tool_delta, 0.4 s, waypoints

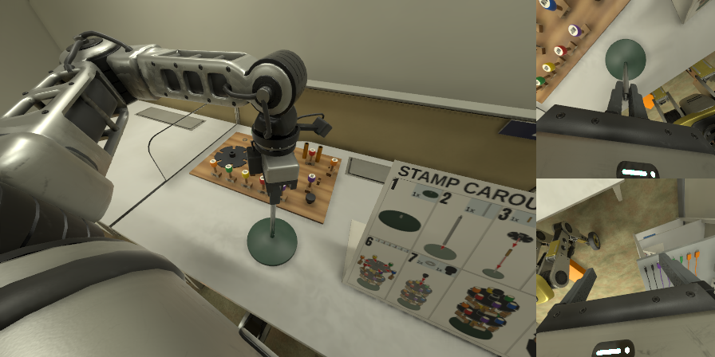R 496 194 -365, 0 100 0, 85 0 -52, 110. L 11 279 235, 0 100 0, 18 0 -98, 12. Base. Head 31 45. Camera 476, 0 70 71, 100 0 0

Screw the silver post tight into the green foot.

R500500500 L500501499500500600498 E499500
